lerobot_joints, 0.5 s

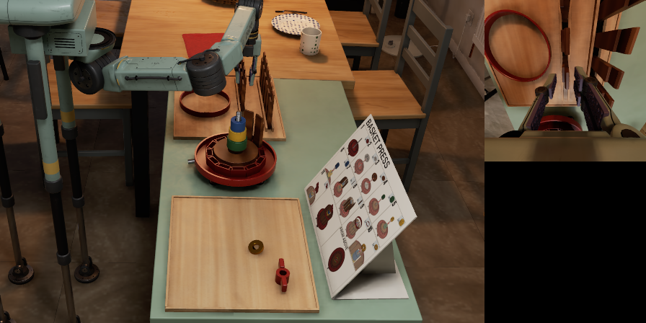R joints 29 102 -80 101 -76 98 -17, 679 190 134, 0 0 -100, 100 2 0, 31. Torso joints 584. Base. Camera 525 -1712 1187, 7 80 -59, 100 -4 7
{"j1.pos": 29.4, "j2.pos": 102.2, "j3.pos": -79.8, "j4.pos": 101.4, "j5.pos": -75.8, "j6.pos": 97.5, "j7.pos": -17.1, "grip.pos": 26, "t1.pos": 583.7, "forward.pos": 0.0, "left.pos": 0.0, "turn_left.pos": 0.0}

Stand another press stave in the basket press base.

{"j1.pos": 29.8, "j2.pos": 100.8, "j3.pos": -81.6, "j4.pos": 103.0, "j5.pos": -77.9, "j6.pos": 95.6, "j7.pos": -16.6, "grip.pos": 0, "t1.pos": 583.8, "forward.pos": 0.0, "left.pos": 0.0, "turn_left.pos": 0.0}
